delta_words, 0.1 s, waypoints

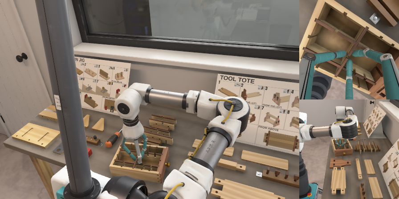R -120 779 733, 1 100 1, 97 -1 -24, 16, tips 0 -15 200, 12 7 199, -12 8 199. Base. Camera 831, -5 55 83, 100 9 0

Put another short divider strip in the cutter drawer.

R right 1 up 18 away 2 open 3t500498500i502501500m498501500 B500500500
